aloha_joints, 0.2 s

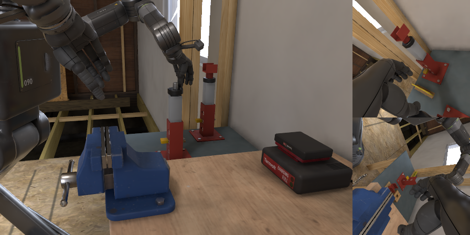R joints 105 77 -75 110 133 -81 -90, 388 -266 380, 46 21 -86, -47 88 -4, 68, tips 15 6 124, 21 88 125, 4 88 125, -13 89 122, -27 89 109. L joints 126 33 -126 104 -98 102 -43, 489 280 274, 4 13 -99, -25 -96 -13, 59, tips 11 -18 124, 21 -92 126, 4 -93 125, -13 -93 122, -28 -94 107. Torso joints 258. Base. Camera 612 -754 501, -14 94 -32, 99 15 2
[2.199, 0.582, -2.191, 1.821, -1.713, 1.772, -0.755, 0.62, 0.011, -0.018, 0.124, 0.021, -0.092, 0.126, 0.004, -0.093, 0.125, -0.013, -0.093, 0.122, -0.028, -0.094, 0.107, 1.833, 1.343, -1.316, 1.911, 2.325, -1.410, -1.566, 0.70, 0.015, 0.006, 0.124, 0.021, 0.088, 0.125, 0.004, 0.088, 0.125, -0.013, 0.089, 0.122, -0.027, 0.089, 0.109, 0.258, 0.000, 0.000, 0.000]

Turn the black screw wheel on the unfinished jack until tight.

[2.178, 0.518, -2.167, 1.803, -1.664, 1.806, -0.682, 0.78, 0.023, -0.001, 0.124, 0.021, -0.092, 0.126, 0.004, -0.093, 0.125, -0.012, -0.093, 0.122, -0.028, -0.094, 0.107, 1.834, 1.345, -1.315, 1.912, 2.326, -1.410, -1.565, 0.71, 0.015, 0.005, 0.124, 0.020, 0.089, 0.125, 0.004, 0.088, 0.125, -0.013, 0.089, 0.122, -0.028, 0.091, 0.109, 0.258, 0.000, 0.000, -0.002]
